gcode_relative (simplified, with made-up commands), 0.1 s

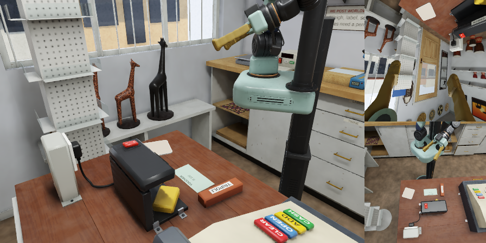R 164 242 379, 87 5 -50, 2 99 13, 100. Camera 18 950 472, 33 -85 -41, -94 -35 -3

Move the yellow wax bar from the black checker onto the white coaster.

G91 G1 X0.0 Y0.0 Z0.1 A0.0 B0.0 C0.0 S80.0
